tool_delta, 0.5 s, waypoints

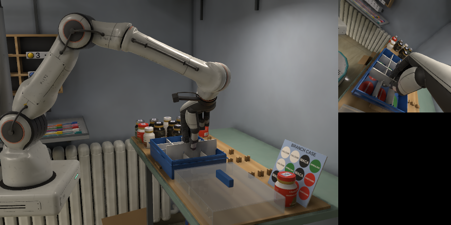R 75 342 1083, 2 100 9, -27 -8 96, 1, tips 21 54 176, 33 75 178, 8 77 178, -14 58 88, -30 57 80. Base. Camera 446, 0 21 98, 100 1 0

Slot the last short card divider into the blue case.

R501497531500500500499t500502500i500499500m500499500r500500500l501499500 B500500500
